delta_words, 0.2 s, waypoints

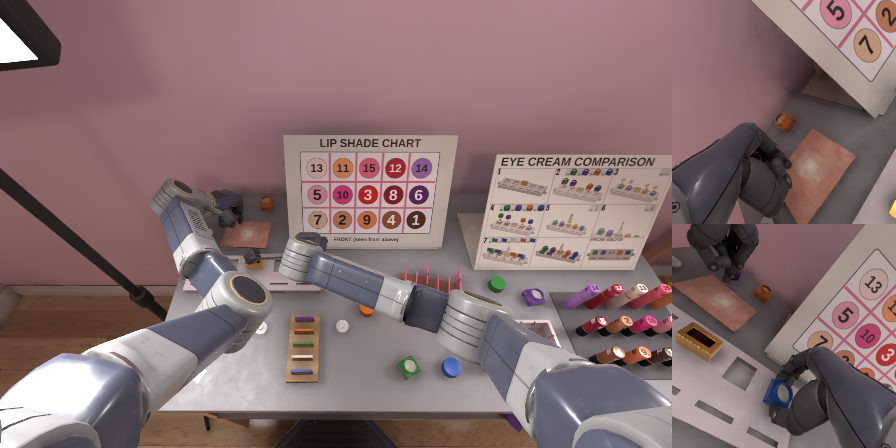R -76 694 401, 0 100 0, 2 0 100, 31, tips 15 24 124, 24 70 125, 7 70 125, -10 43 56, -22 42 51. L -271 679 519, 0 100 0, -39 0 -92, 0, tips 21 -44 88, 17 -56 127, 6 -43 79, -10 -40 66, -23 -39 60. Base. Head 0 53. Camera 729, 0 80 60, 100 0 0

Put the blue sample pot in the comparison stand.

R right 0 close 15t501514497i499493499m500494498r500500500l501500501 L right 0 open 66t495548537i504459500m499455545r500500500l501500500 B500500500
